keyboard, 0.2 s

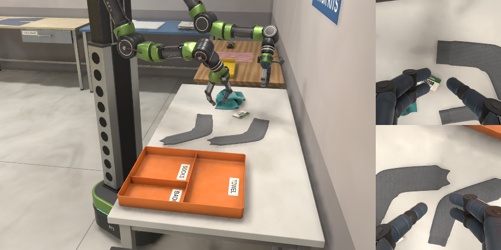R 131 562 1432, 0 100 0, -97 0 -25, 30, tips 0 -24 146, 12 23 147, -12 23 147. L 374 561 1661, 0 100 0, -35 0 -94, 22, tips 0 20 145, 12 -19 147, -12 -19 147. Base. Camera 762, 0 43 90, 100 0 0

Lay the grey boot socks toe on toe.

R> f4 w1 L> f4
